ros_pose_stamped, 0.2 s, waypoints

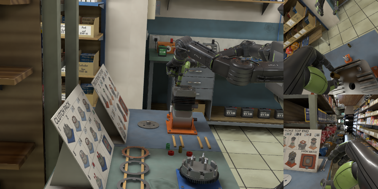R 540 -322 214, 48 62 -62, 86 -17 49, 47, tips 15 16 124, 21 78 126, 4 78 126, -13 78 122, -28 80 109. L 560 -37 224, -1 1 -100, -21 98 1, 9, tips 15 -29 124, 15 -64 126, 7 -43 67, -10 -40 59, -21 -40 53. Base. Camera 733 1590 611, 0 -96 -27, -100 -1 5
right_pose: {position: {x: 0.5400, y: -0.3223, z: 0.2142}, orientation: {x: -0.630, y: -0.643, z: -0.432, w: 0.052}}
right_gripper: {position: 0.0467}
right_thumb: {thumb_x: 0.0147, thumb_y: 0.0161, thumb_z: 0.1244}
right_index: {index_x: 0.0207, index_y: 0.0775, index_z: 0.1255}
right_middle: {middle_x: 0.0038, middle_y: 0.0781, middle_z: 0.1257}
right_ring: {ring_x: -0.0127, ring_y: 0.0782, ring_z: 0.1220}
right_little: {little_x: -0.0277, little_y: 0.0798, little_z: 0.1090}
left_pose: {position: {x: 0.5597, y: -0.0372, z: 0.2240}, orientation: {x: 0.104, y: -0.995, z: -0.004, w: 0.003}}
left_gripper: {position: 0.0094}
left_thumb: {thumb_x: 0.0150, thumb_y: -0.0293, thumb_z: 0.1242}
left_index: {index_x: 0.0150, index_y: -0.0640, index_z: 0.1256}
left_middle: {middle_x: 0.0069, middle_y: -0.0433, middle_z: 0.0670}
left_ring: {ring_x: -0.0096, ring_y: -0.0404, ring_z: 0.0590}
left_little: {little_x: -0.0214, little_y: -0.0398, little_z: 0.0535}
base: {forward: 0.0000, left: 0.0000, turn_left: 0.000}

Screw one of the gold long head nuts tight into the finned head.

right_pose: {position: {x: 0.5395, y: -0.3214, z: 0.2148}, orientation: {x: -0.630, y: -0.643, z: -0.432, w: 0.052}}
right_gripper: {position: 0.0468}
right_thumb: {thumb_x: 0.0148, thumb_y: 0.0162, thumb_z: 0.1244}
right_index: {index_x: 0.0207, index_y: 0.0773, index_z: 0.1255}
right_middle: {middle_x: 0.0037, middle_y: 0.0780, middle_z: 0.1257}
right_ring: {ring_x: -0.0127, ring_y: 0.0783, ring_z: 0.1219}
right_little: {little_x: -0.0277, little_y: 0.0800, little_z: 0.1090}
left_pose: {position: {x: 0.5587, y: -0.0362, z: 0.2245}, orientation: {x: 0.296, y: -0.955, z: -0.004, w: 0.003}}
left_gripper: {position: 0.0098}
left_thumb: {thumb_x: 0.0150, thumb_y: -0.0288, thumb_z: 0.1242}
left_index: {index_x: 0.0148, index_y: -0.0646, index_z: 0.1257}
left_middle: {middle_x: 0.0068, middle_y: -0.0419, middle_z: 0.0696}
left_ring: {ring_x: -0.0097, ring_y: -0.0401, ring_z: 0.0617}
left_little: {little_x: -0.0208, little_y: -0.0395, little_z: 0.0553}
base: {forward: 0.0000, left: -0.0001, turn_left: 0.000}
